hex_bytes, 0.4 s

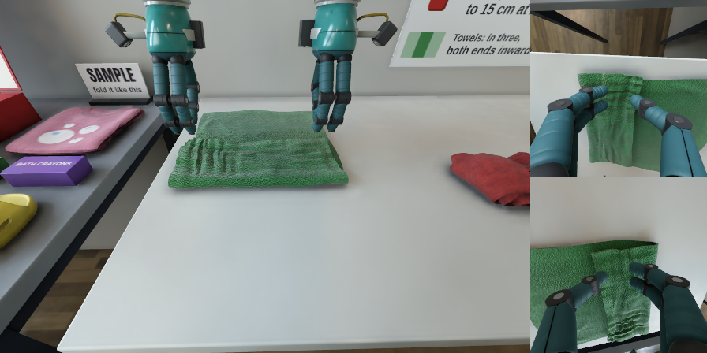R 94 153 334, 0 99 -16, 2 -16 -99, 30, tips 0 -24 145, 12 23 146, -12 23 146. L -128 154 329, -1 99 -15, 0 15 99, 31, tips 0 25 145, 12 -23 147, -12 -23 147. Base. Head 0 40. Camera 1048, 0 64 77, 100 0 0

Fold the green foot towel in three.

800800800800800800C18800800800800800800800800800800800800800800800C168008008008008008008008008007FC747837800800
